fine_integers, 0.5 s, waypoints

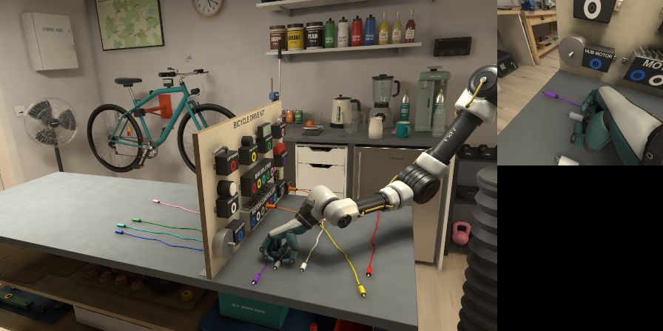R 595 -426 3, 41 27 -87, 55 -84 0, 12, tips 17 28 107, 17 66 108, 6 43 74, -10 40 66, -22 39 59. Base. Camera 1125 264 560, -52 -80 -29, -83 56 -5
59452,-42631,258,-27857,-8329,-7237,1169,1719,2807,10667,1726,6623,10808,631,4329,7427,-966,4016,6604,-2160,3872,5899,0,0,0

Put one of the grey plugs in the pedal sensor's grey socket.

59412,-42621,-540,-27869,-8315,-7245,1049,1730,3050,10655,1759,6365,10787,655,4313,7377,-972,4014,6566,-2141,3873,5904,5,-6,2
